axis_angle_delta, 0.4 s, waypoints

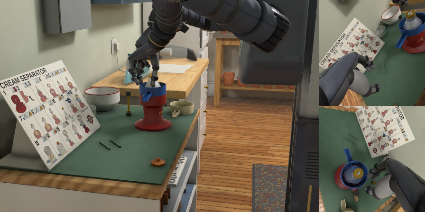R 476 -199 257, -20 -15 -97, 78 57 -25, 20, tips 14 29 125, 23 65 126, 7 64 125, -10 39 64, -21 39 58. L 431 108 248, 0 0 -100, -89 45 0, 39, tips 15 -19 124, 23 -74 125, 6 -74 125, -10 -41 66, -21 -40 59. Base. Camera 156 1319 517, 18 -95 -27, -98 -19 0

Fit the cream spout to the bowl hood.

right position: -3.0 -10.2 -10.1; rotation: -0.01 0.05 -1.00 18.1; thumb: 0.0 0.0 0.0; index: 0.0 0.0 0.0; middle: 0.0 0.0 0.0; ring: 0.0 0.1 0.2; little: 0.0 0.0 0.0
left position: 0.1 0.0 0.0; gripper: 4.0; thumb: 0.0 -0.1 0.0; index: 0.0 0.0 0.0; middle: 0.0 0.0 0.0; ring: 0.0 0.0 0.0; little: 0.0 0.0 0.0
base: 0.0 0.0 0.0
